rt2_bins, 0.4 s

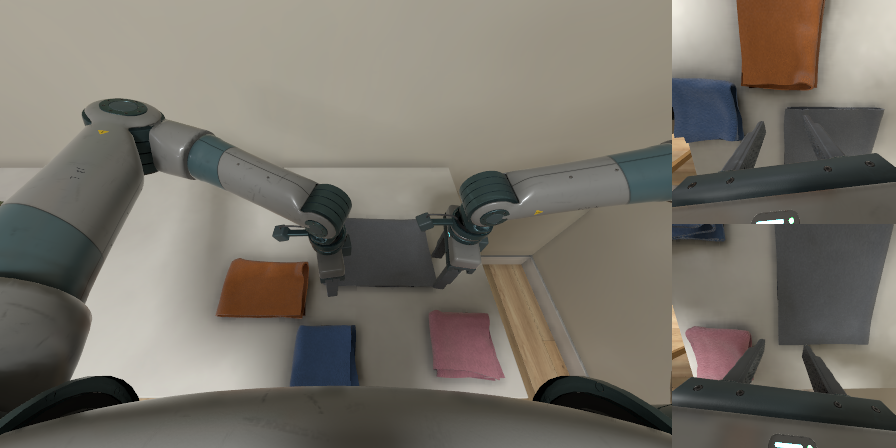R 399 -248 907, 0 -2 -100, 99 -17 0, 70. L 388 13 890, 0 -1 -100, 99 14 0, 70. Base. Head 0 55. Camera 127 -2 1489, 57 0 -82, 0 -100 0

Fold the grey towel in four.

0 168 150 138 124 126 75 116 135 125 130 124 129 183 116 128 128 128 128 128
